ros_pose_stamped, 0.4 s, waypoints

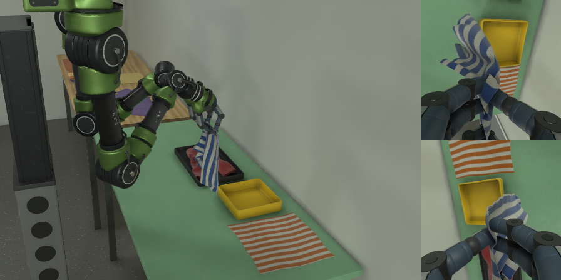R 491 -31 369, 36 -5 -93, -93 2 -36, 0, tips 0 -5 142, 12 6 145, -12 6 145. L 490 48 368, 35 -17 -92, 94 -1 35, 0, tips 0 5 143, 12 -7 146, -12 -5 145. Base. Camera -65 -1379 1014, 34 84 -43, 93 -36 3
right_pose: {position: {x: 0.4906, y: -0.0315, z: 0.3688}, orientation: {x: -0.686, y: 0.704, z: -0.145, w: 0.112}}
right_gripper: {position: 0.0000}
right_thumb: {thumb_x: 0.0000, thumb_y: -0.0049, thumb_z: 0.1422}
right_index: {index_x: 0.0115, index_y: 0.0063, index_z: 0.1447}
right_middle: {middle_x: -0.0115, middle_y: 0.0064, middle_z: 0.1449}
left_pose: {position: {x: 0.4901, y: 0.0476, z: 0.3684}, orientation: {x: 0.708, y: 0.678, z: 0.066, w: 0.187}}
left_gripper: {position: 0.0000}
left_thumb: {thumb_x: 0.0000, thumb_y: 0.0051, thumb_z: 0.1427}
left_index: {index_x: 0.0115, index_y: -0.0067, index_z: 0.1456}
left_middle: {middle_x: -0.0115, middle_y: -0.0051, middle_z: 0.1449}
base: {forward: 0.0000, left: 0.0000, turn_left: 0.000}

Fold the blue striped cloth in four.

right_pose: {position: {x: 0.4996, y: -0.0265, z: 0.3971}, orientation: {x: -0.671, y: 0.704, z: -0.208, w: 0.110}}
right_thumb: {thumb_x: 0.0000, thumb_y: 0.0038, thumb_z: 0.1381}
right_index: {index_x: 0.0115, index_y: -0.0006, index_z: 0.1414}
right_middle: {middle_x: -0.0115, middle_y: -0.0015, middle_z: 0.1416}
left_pose: {position: {x: 0.4989, y: 0.0535, z: 0.3965}, orientation: {x: 0.706, y: 0.662, z: 0.071, w: 0.243}}
left_gripper: {position: 0.0002}
left_thumb: {thumb_x: 0.0000, thumb_y: -0.0046, thumb_z: 0.1378}
left_index: {index_x: 0.0115, index_y: 0.0032, index_z: 0.1413}
left_middle: {middle_x: -0.0115, middle_y: 0.0034, middle_z: 0.1409}
